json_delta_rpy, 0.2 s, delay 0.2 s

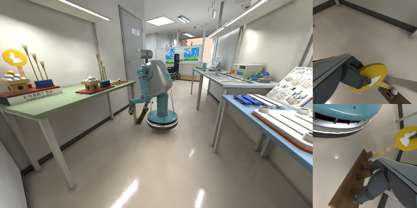R 357 -145 234, 36 -45 -82, 19 89 -41, 75, tips 15 2 125, 21 93 127, 4 90 127. L 404 175 312, 6 -65 -75, -38 -71 59, 4, tips 14 -37 124, 21 -55 125, 3 -57 125. Base. Camera -451 1457 1036, 33 -87 -37, -94 -34 -1

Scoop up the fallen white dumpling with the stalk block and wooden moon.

{"right": {"position": {"x": -4.5, "y": -0.2, "z": 6.2}, "rotation": {"roll": 0.3, "pitch": -0.5, "yaw": -0.5}, "grip": 0.62}, "left": {"position": {"x": -0.6, "y": -1.1, "z": 9.0}, "rotation": {"roll": 0.7, "pitch": -1.6, "yaw": -2.3}, "grip": 0.00}}
